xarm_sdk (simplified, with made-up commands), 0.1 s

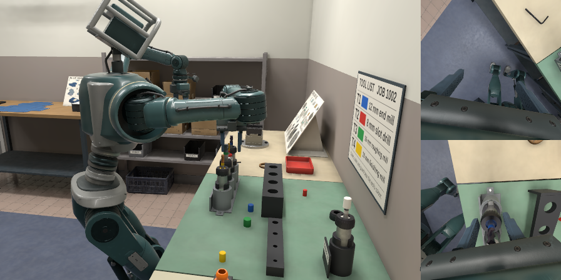R 408 -114 135, 0 0 -100, 90 -43 0, 50. L 341 239 231, 0 0 -100, 0 -100 0, 110. Base. Camera -183 -1179 512, 41 87 -27, 90 -43 0
right.set_servo_cartesian([408.1, -114.0, 135.2, 179.9, 0.1, 64.5])
right.set_gripper_position(387)
left.set_servo_cartesian([341.0, 239.5, 230.8, -180.0, 0.0, 0.1])
left.set_gripper_position(850)
base.move(0.0, 0.0, 0.0)

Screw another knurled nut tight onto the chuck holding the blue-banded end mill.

right.set_servo_cartesian([408.2, -113.9, 135.4, 179.9, 0.1, 91.5])
base.move(0.1, 0.0, 0.0)
